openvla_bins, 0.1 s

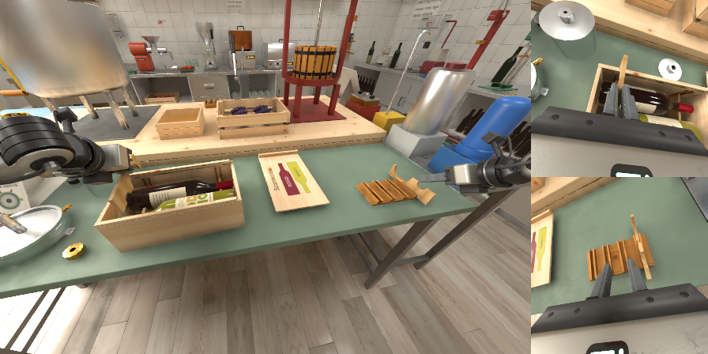R 490 5 531, -21 11 97, 98 -1 21, 28. L -358 -19 450, -18 13 97, 97 -16 20, 7. Base. Camera 452, 0 -78 -63

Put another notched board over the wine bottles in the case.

138 128 133 126 132 121 65 128 128 128 128 128 128 0 128 128 128
